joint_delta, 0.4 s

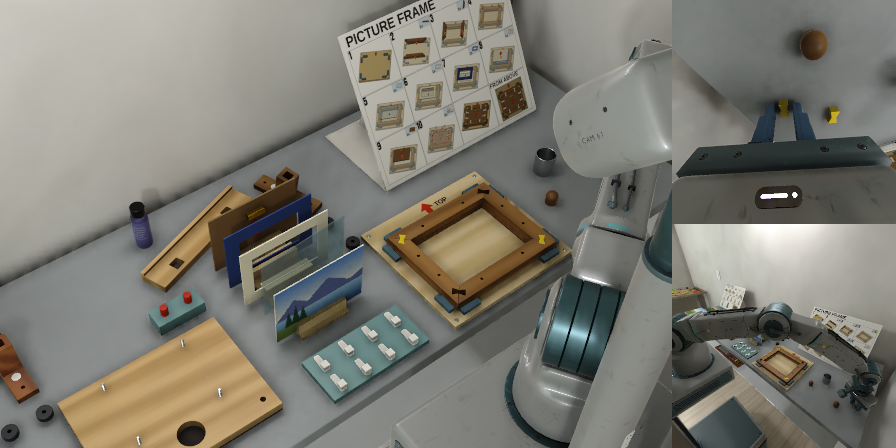R joints 57 72 1 52 6 48 -34, 469 -590 19, 16 -7 -98, 45 89 1, 23. Torso joints 515. Base. Camera -302 643 1224, 55 -40 -73, -58 -81 0

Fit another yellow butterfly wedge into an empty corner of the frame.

R500500500499500500500477 B500500500
